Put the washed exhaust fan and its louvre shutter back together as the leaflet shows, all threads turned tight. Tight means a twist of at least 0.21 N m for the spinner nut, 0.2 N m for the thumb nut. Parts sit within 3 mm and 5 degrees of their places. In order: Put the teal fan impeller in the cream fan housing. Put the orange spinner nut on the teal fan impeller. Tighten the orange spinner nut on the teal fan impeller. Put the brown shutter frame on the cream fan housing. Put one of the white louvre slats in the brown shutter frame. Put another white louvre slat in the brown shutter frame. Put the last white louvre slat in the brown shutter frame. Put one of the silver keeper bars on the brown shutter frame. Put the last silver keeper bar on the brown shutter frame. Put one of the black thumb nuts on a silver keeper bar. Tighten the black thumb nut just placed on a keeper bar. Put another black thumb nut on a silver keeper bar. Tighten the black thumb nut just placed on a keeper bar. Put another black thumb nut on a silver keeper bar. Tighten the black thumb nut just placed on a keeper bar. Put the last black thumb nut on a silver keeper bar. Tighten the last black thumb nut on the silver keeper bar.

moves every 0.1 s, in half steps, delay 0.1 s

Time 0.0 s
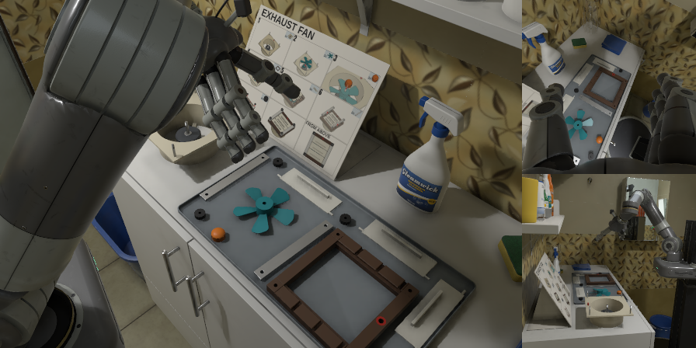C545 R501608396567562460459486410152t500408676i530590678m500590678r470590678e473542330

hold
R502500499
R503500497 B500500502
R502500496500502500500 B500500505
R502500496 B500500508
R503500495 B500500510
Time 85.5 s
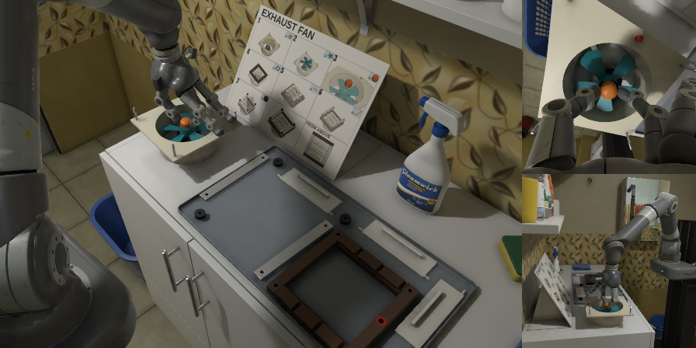C545 R448678482509600496588491453027t500474676i530621660m500525678r470625657e411557407

Rt500517493i500498501m500474489r500493506
Rt500524489i500495504m500465483r500493506
Rt500523490i500493505r500492506
R502502499t500524490i500495504m500466484r500492506
R502504499500502500500i500497502r500492506
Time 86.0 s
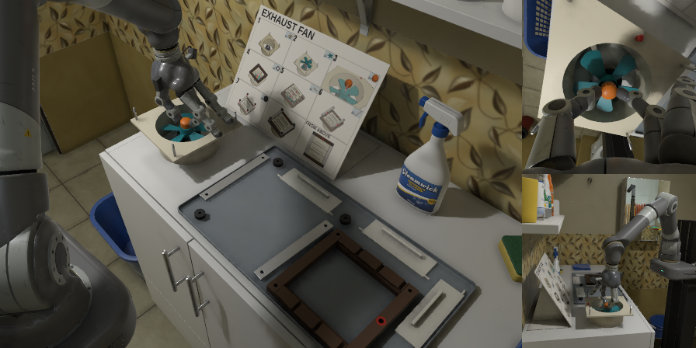C545 R448678482509600496588490453023t500476675i530613667m500523677r470618663e411557407

R502504499500512500500i500499500r500492505
R502502499500524500500r500492505
R502502499500530500500i500501499r500492505
R500502500500532500500r500492505
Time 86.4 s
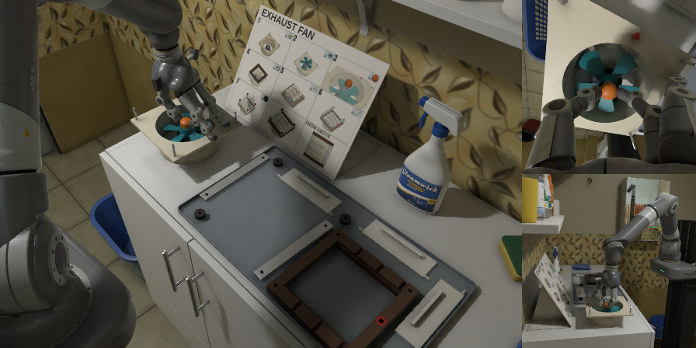C545 R448678482508600495582491443023t500476675i530604673m500523677r470607670e410558408

R504502502500532500500t500523491r500492505
R504502502500530500500
R504500502499530498500
R503500500499530498500t500522491m500465484r500499500
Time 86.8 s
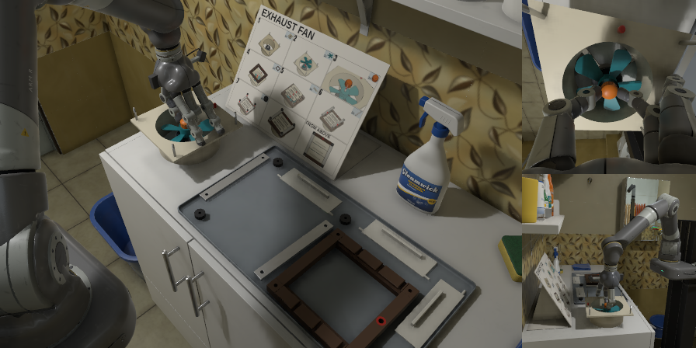C545 R447679482507600493570491429022t500477675i530603673m500523677r470599675e409559409

R503502500500522500500
hold
R507500502r500498500
hold
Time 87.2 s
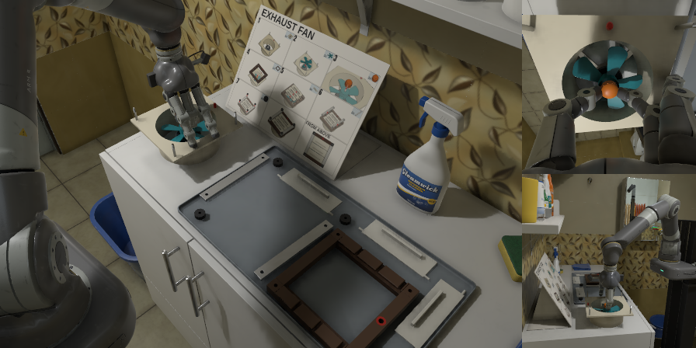C545 R447679482505600492559491420022t500478675i530603673m500523677r470596675e408560410

Rt500516494i500504498m500473489
Rt500506498i500501499m500490497r500501500
Rt500499500i500501500m500501500r500502500
Rt500498500i500499501m500502500
Rt500497500i500496503m500503500
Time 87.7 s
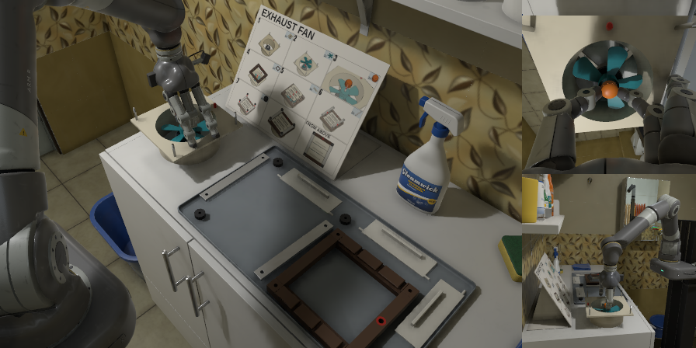C545 R447679482505600492559490420025t500476675i530604673m500524678r470598675e408560410

Rt500497500m500503500
Rt500497500i500502499r500503498
Rt500497500m500501500
R502500499500498500500t500496500i500510494m500502500r500507496
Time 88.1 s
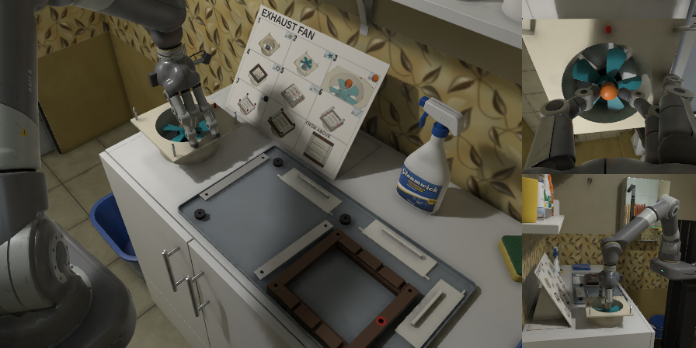C545 R448679482506600492558490419032t500472675i530601675m500527678r470599675e408561410

R500498500500490500500t500495500i500508495r500515491
R500498500500482500500t500497500i500513491m500502500r500516490
R499498498500474500500i500508494r500516489
R499496498500470500500i500512490m500501500r500512491
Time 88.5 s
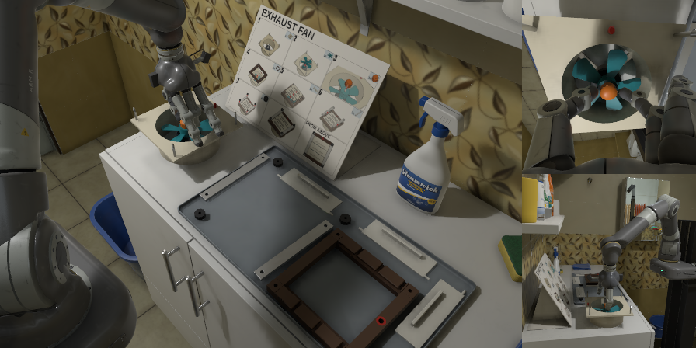C545 R448679482507600493566490425038t500468675i530612667m500529678r470614666e409560409

R499496498500470500500r500508493
R500498500500470500500i500510492r500505496
R500498500500472500500
R500496500500478500500i500507494r500504496
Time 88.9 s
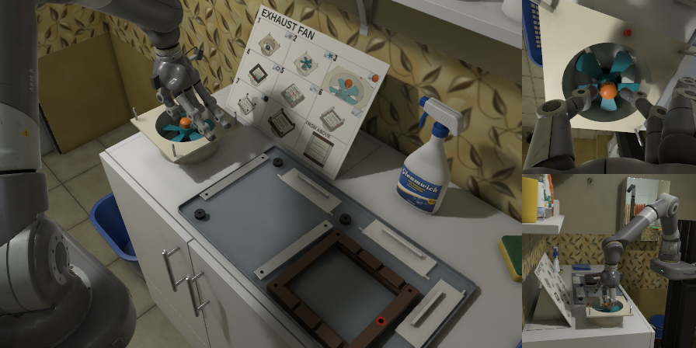C545 R448678482508600494582490443038t500468675i530619662m500530678r470621660e410558408

R499498498500484500500
R500498500500488500500r500503497
R500500500500492500500r500504496
hold
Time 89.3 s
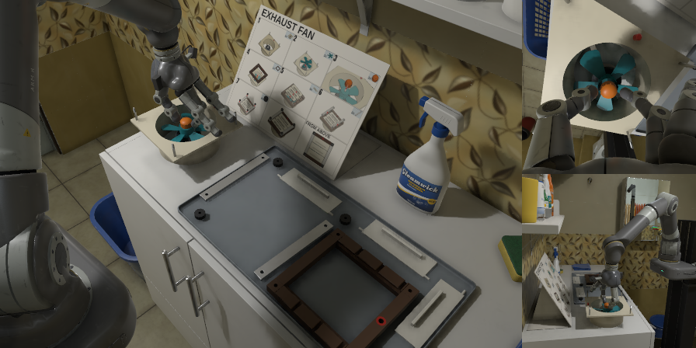C545 R448677482509599495588490453038t500468675i530624657m500530678r470622660e411557407

hold
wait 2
R502502499500502500500t500503500m500496500r500503497
Rt500504500m500495500
R500502500
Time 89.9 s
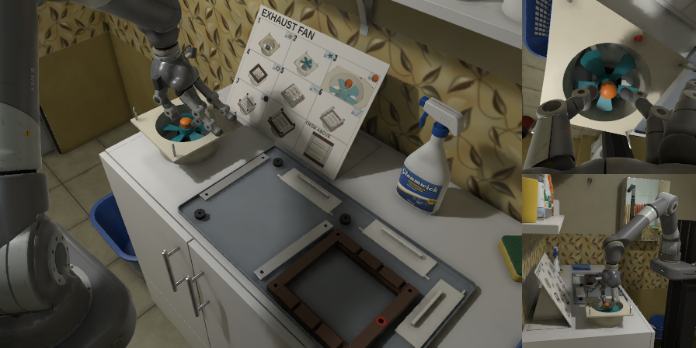C545 R448678482509599495588490453036t500469675i530624657m500528678r470621660e411557407

Rt500504500m500495500
Rt500504500m500495500
hold
Rt500499501m500499500
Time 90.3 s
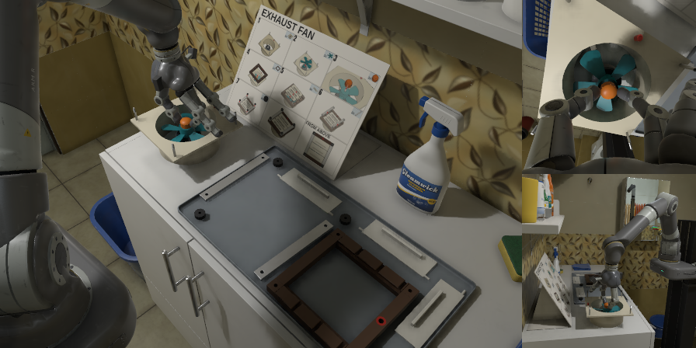C545 R448678482509599495588490453027t500473675i530624657m500524678r470621660e411557408

Rt500507498i500498501m500487495r500502498
Rt500516494i500495504m500474489r500499501
Rt500523491i500492507m500465483r500495504
Ri500492506r500493506
R500502500t500522491i500492506m500466484r500492506
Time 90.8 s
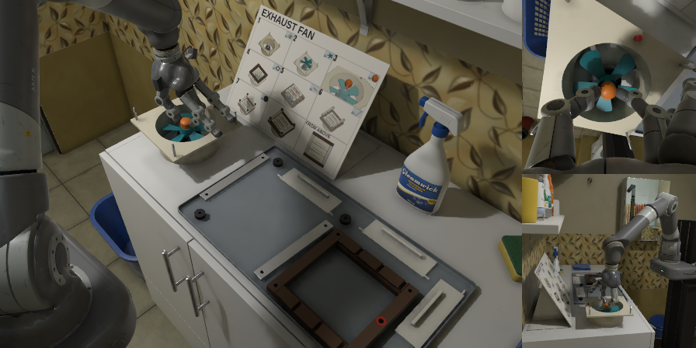C545 R448678482509599495588490453023t500475675i530619662m500521677r470617663e411557408

R500504500501502502500i500492506r500493505
R500504500501512502500i500492505r500495503
R500504500500524500500i500492505
R500502500500528500500i500492505r500501499
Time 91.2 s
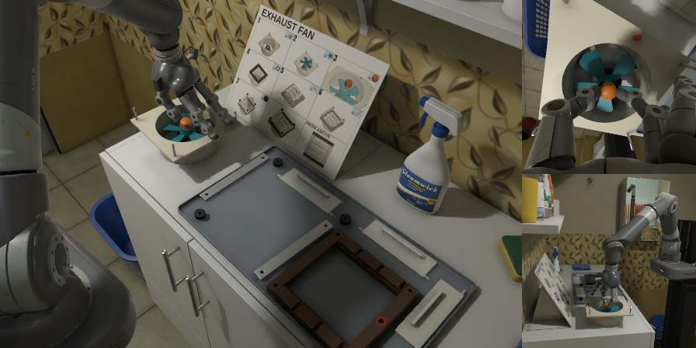C545 R448678482508600495585491447023t500475675i530609669m500522677r470606672e410558408

R500502500500530500500i500492505
R501502502500532500500
R503500503500532500500
R503500503500530500500
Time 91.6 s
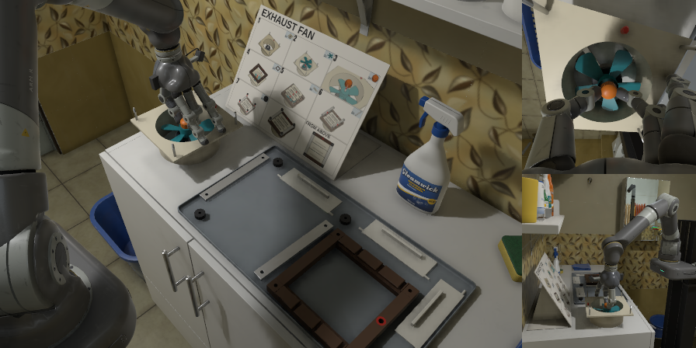C545 R448679482507600493571491430022t500476674i530600674m500522677r470603673e409559409

R501500502500530500500
R501500502500520500500
hold
hold
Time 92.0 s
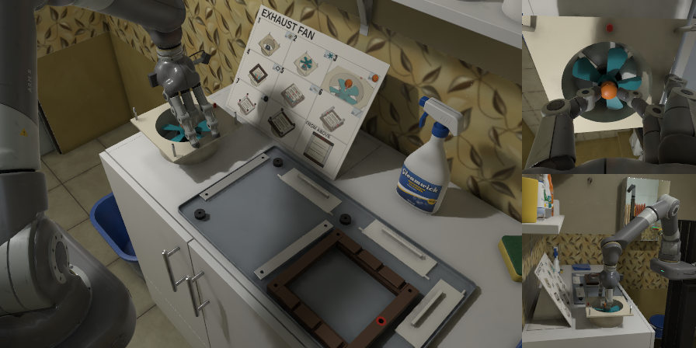C545 R447679482505600492559490420022t500476674i530599675m500522677r470603673e408560410

R504500502500516500500
R504500502500530500500
R504500502500534500500
R507500502500534497500
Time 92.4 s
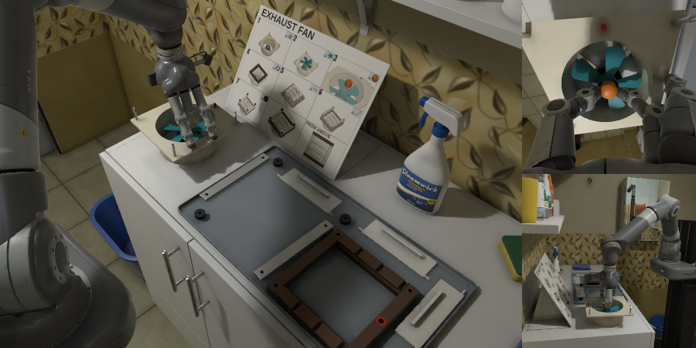C545 R447679482504600492551491414022t500476674i530599675m500522677r470603673e407561410

R507500502500534497500
R507500502500532500500
R508500501500520500500
hold
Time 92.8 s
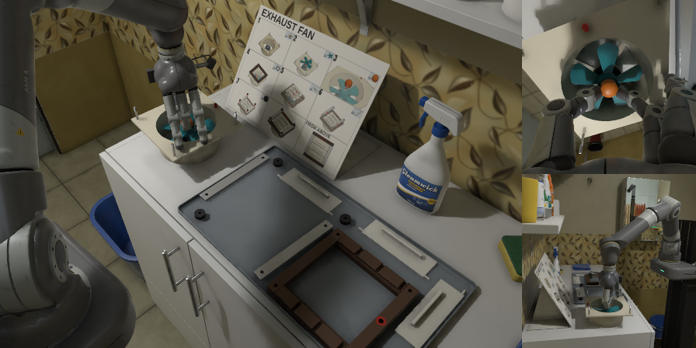C545 R447679482502600491528491404020t500477674i530599675m500521677r470603673e406563412

R508498501499504498500
hold
hold
Rt500515495m500474489r500504498
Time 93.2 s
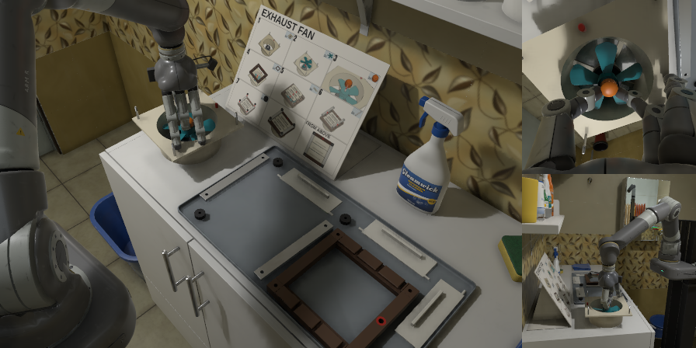C545 R447679482502600490526490404020t500477674i530599675m500521677r470603673e406563412

Rt500505498m500491497r500501499
Rt500499500m500501500r500501500
Rt500498500m500502500r500499501
Rt500497500m500503500r500496503
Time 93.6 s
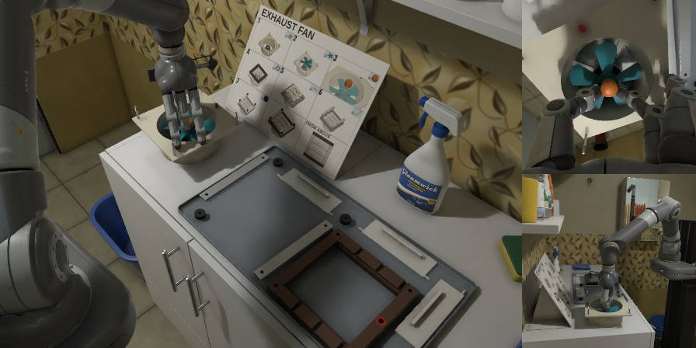C545 R447679483502600490526490404025t500475674i530599675m500523678r470604673e406563412

Rt500497500
Rt500497500i500503498m500503500r500502499
R502500499
R502500499500498500500t500497500i500506497m500504500r500509495
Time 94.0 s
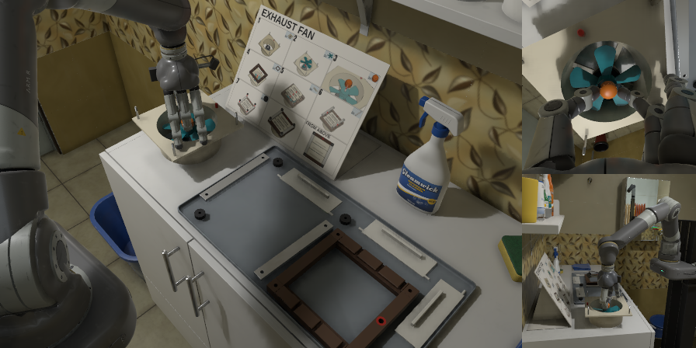C545 R448679483502600490525490404031t500472674i530601674m500526678r470602674e406563412

R500500500500488500500t500498501i500514491r500513491
R499498498501476502500t500497501i500515490m500503500r500509494
R499498498503468500500r500514489
R500496500503466500500i500511491
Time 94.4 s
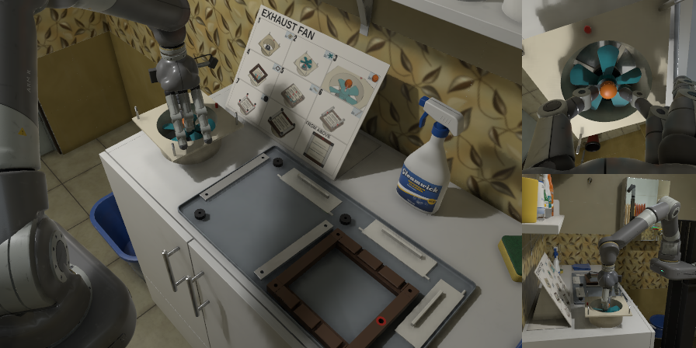C545 R448678482504600492540491409037t500469675i530616665m500529678r470615665e407562411

R499498498500466500500i500508493r500509492
R500498500500464500500i500507494r500509492
R500498500500464500500r500507494
R502496499500466500500r500503497
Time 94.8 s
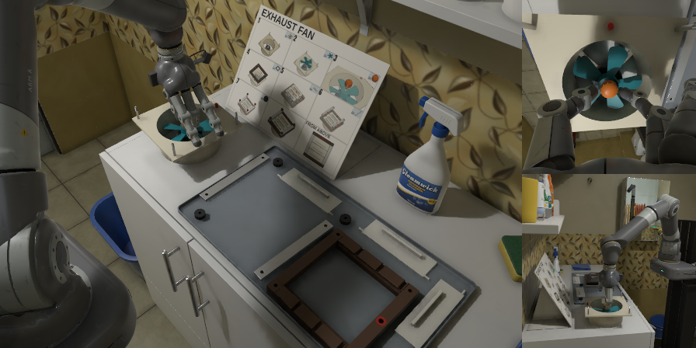C545 R448678482506600493564491423038t500469675i530624657m500530678r470621660e409559409

R499498498500466500500r500505496
R499498498500466500500
R499498498500468500500r500505496
R500498500499472498500
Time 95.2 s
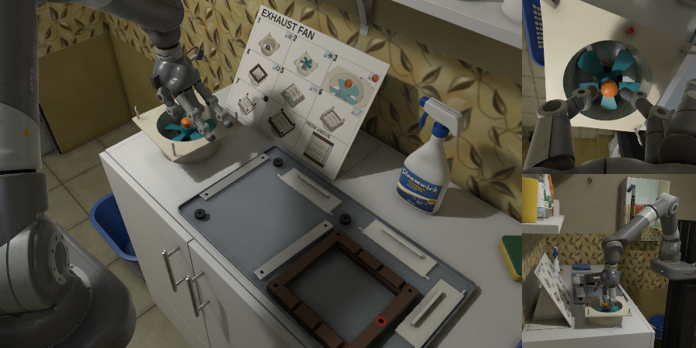C545 R448678482507600495581491442038t500469675i530625657m500530678r470623658e410557408

R500500500499478498500
R500500500500484500500
hold
R500498500500498500500
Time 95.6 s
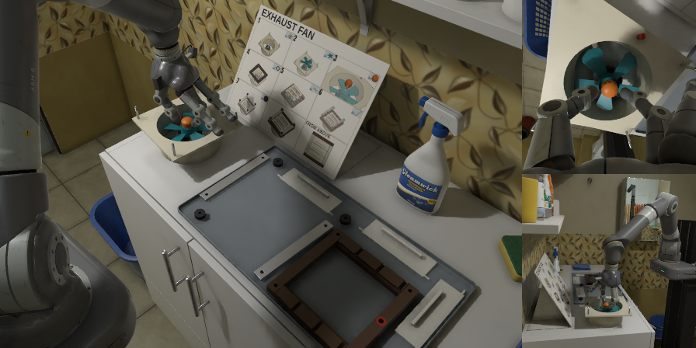C545 R448678482508600495588490453038t500469675i530625657m500530678r470625657e411557407

hold
hold
R503502500
R504504502t500503500m500496500
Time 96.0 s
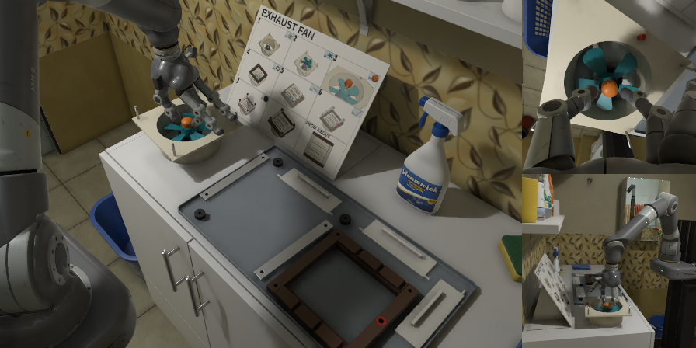C545 R448677482509600495588490453038t500469675i530625657m500530678r470625657e411557407

Rt500504500m500495500
hold
R502500499t500504500m500495500
Rt500504500m500495500
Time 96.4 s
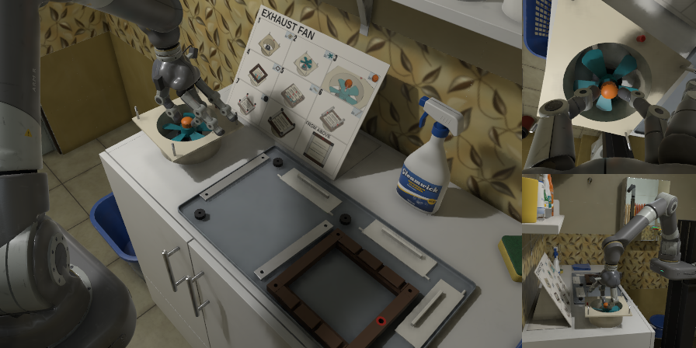C545 R448678483509600495588490453029t500472675i530625657m500525678r470625657e411557408

R500500500m500495500
Rm500494498r500499501
Rt500511496i500495504m500481492r500496504
Rt500519492i500493506m500468485r500493506
Rt500522491i500493506m500466484r500491507
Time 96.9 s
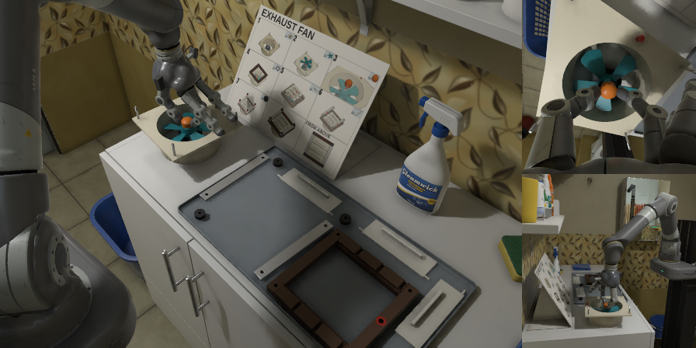C545 R448678483508600495588490453024t500475675i530621660m500522677r470621660e411557408

Rt500522491i500492506m500466484r500490508
R500502500i500492506r500493505
R500504500500502500500i500492506m500466484r500497502
R500504500500512500500i500492505r500498501
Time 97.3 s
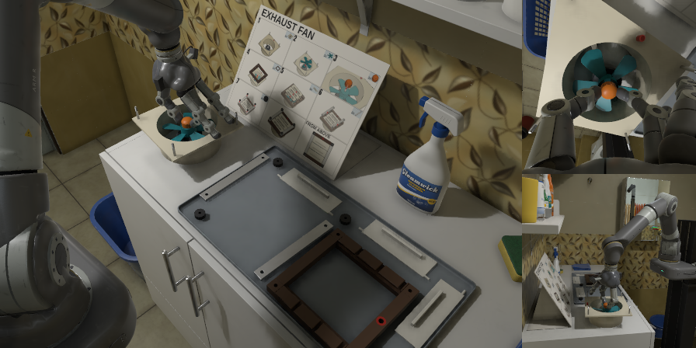C545 R448678483508600495588490453023t500476675i530612667m500522677r470610669e411557408

R500504500500524500500i500492505r500497502
R500504500500530500500i500492505r500495503
R500502500500530500500i500492505r500495503
R500502500500530500500
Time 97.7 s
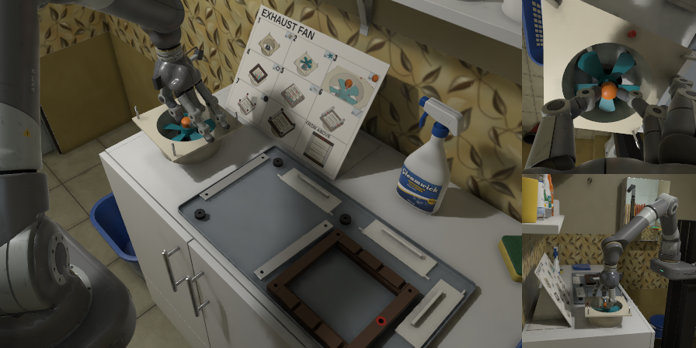C545 R448679483507600494577490437023t500476674i530603673m500522677r470605672e410559409

R501502502500532500500i500496502m500465484r500497501
R501502502500532500500
R501500502500530500500t500520492r500497501
R501500502500520500500i500499500r500495502
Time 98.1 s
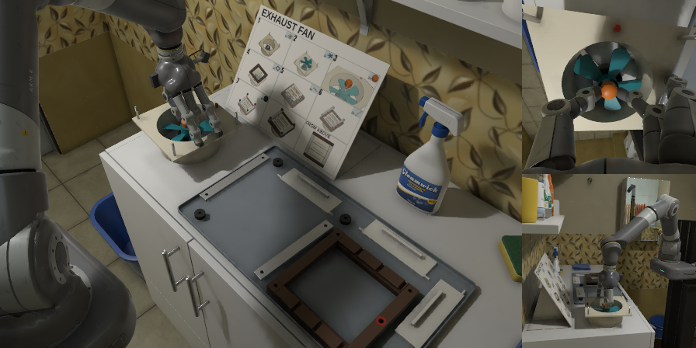C545 R448679482505600492561491421022t500477674i530599675m500522677r470602673e408560410

Ri500498500r500494503
R505500503
Ri500497501r500496502
Rt500515495i500498501m500473489r500498501
Rt500505498i500500501m500490497r500500499
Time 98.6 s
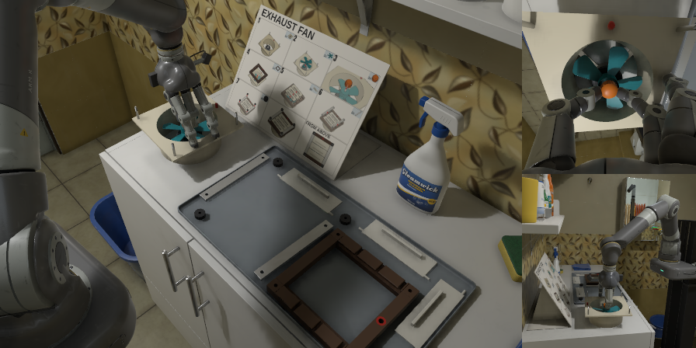C545 R448679482505600492559491420022t500477674i530597675m500522678r470596676e408561410

Rt500499500i500501500m500501500r500501499
Rt500498500m500502500
Rt500497500m500502500r500501500
Rt500496500m500503499
Rt500493501i500513492m500505500r500512494
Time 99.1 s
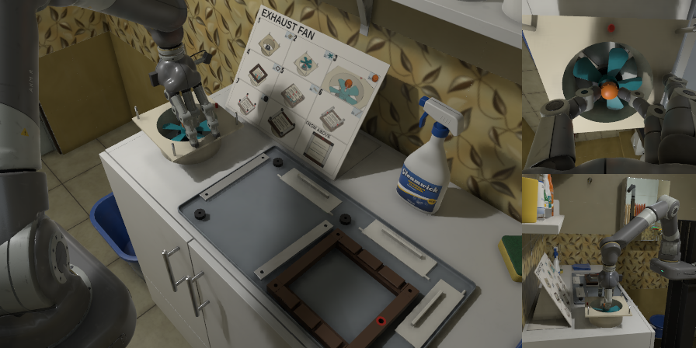C545 R448679483505600492558491419029t500473674i530597675m500526678r470597675e408561410

Rt500493501i500517490r500519489
Rt500496501i500522486r500519488
Ri500516489m500501500r500515489
Ri500510492r500510492
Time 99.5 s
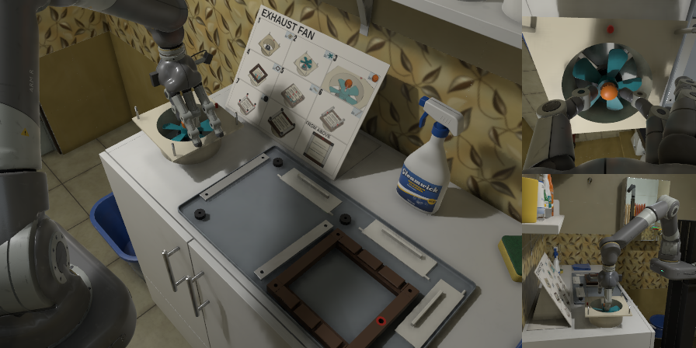C545 R448679483505600492558491419038t500468675i530619662m500530678r470617663e408561410

Ri500505495r500507494
hold
Ri500505496r500502498
Ri500505496
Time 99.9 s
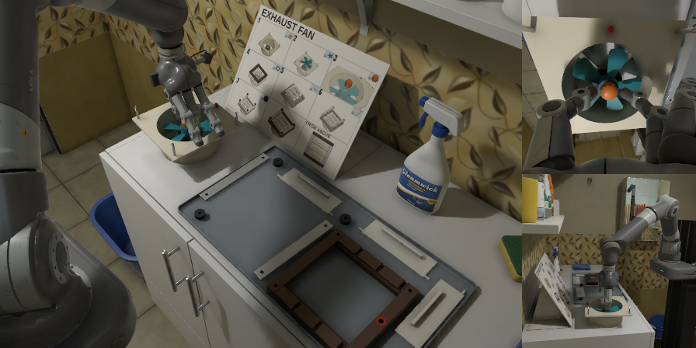C545 R448679483505600492558491419039t500468675i530620661m500530678r470624658e408561410

R500496500r500501499
R500478500i500503497
R500456500
R502444499
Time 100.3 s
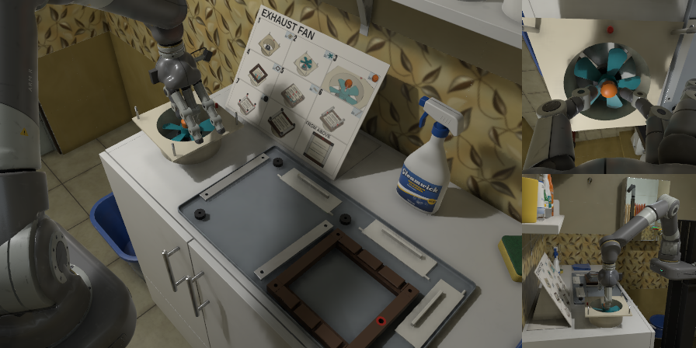C545 R448674483505600492558491419039t500468675i530624657m500530678r470624657e408559409

R502446499
R500456500
R498468501
R500482500
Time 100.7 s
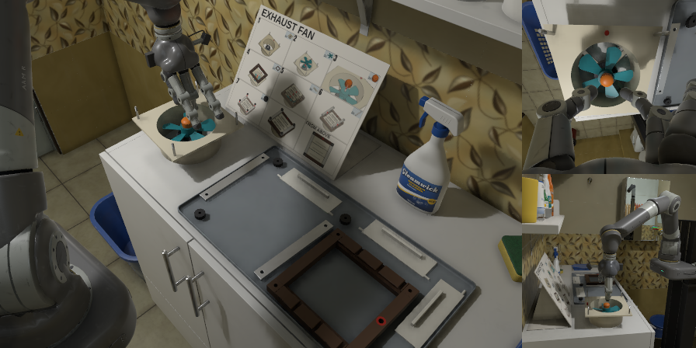C545 R448664483505600493558491419039t500468675i530625657m500530678r470625657e408555405

hold
hold
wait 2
Rt500491504i500495504m500509503r500495504
Rt500471507i500485512m500525505r500485512
